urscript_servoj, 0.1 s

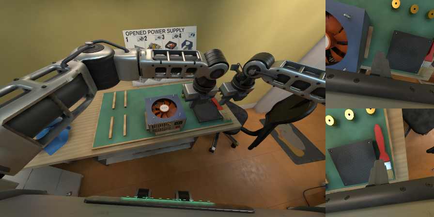R joints 72 57 -79 103 -105 79 31, 473 -264 74, 17 5 -99, 24 -97 -1, 0. L joints 86 -8 -93 75 77 -88 -83, 430 -110 96, 16 5 -99, 24 -97 -1, 0. Torso joints 450. Base. Head 3 51. Camera 116 3 457, 62 3 -78, 5 -100 0
servoj([1.2650, 0.9994, -1.3863, 1.7930, -1.8323, 1.3835, 0.5454]) # right
rq_move(255) # right
servoj([1.4932, -0.1348, -1.6215, 1.3092, 1.3403, -1.5435, -1.4412]) # left
rq_move(255) # left
set_torso([0.450])
set_base([0.000, 0.000, 0.0000])
set_head([0.0461, 0.8950])

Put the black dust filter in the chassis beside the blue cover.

servoj([1.2576, 1.0042, -1.3887, 1.7833, -1.8384, 1.3730, 0.5333]) # right
rq_move(254) # right
servoj([1.4521, -0.1759, -1.6468, 1.2270, 1.3076, -1.4986, -1.4716]) # left
rq_move(254) # left
set_head([0.0450, 0.8947])
